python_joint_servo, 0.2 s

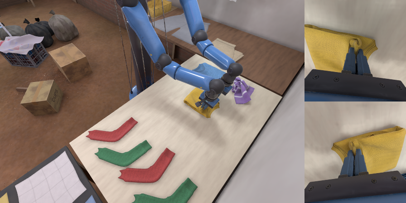R joints -7 33 64 10 -103 -81, 599 -111 809, -12 16 -98, -99 -1 12, 7. L joints -18 39 54 11 -97 -70, 600 -3 809, -12 -16 -98, 99 0 -12, 8. Torso joints 643. Base. Camera 790 -717 1566, -46 42 -78, 69 72 -2
right.servo_j([-0.128, 0.581, 1.120, 0.175, -1.798, -1.409])
right.gripper.move(0.007)
left.servo_j([-0.322, 0.681, 0.941, 0.192, -1.684, -1.225])
left.gripper.move(0.008)
torso.move(0.643)
base.move(0.000, 0.000, 0.000)

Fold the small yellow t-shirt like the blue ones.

right.servo_j([-0.127, 0.628, 0.981, 0.177, -1.744, -1.420])
right.gripper.move(0.005)
left.servo_j([-0.316, 0.743, 0.770, 0.203, -1.612, -1.242])
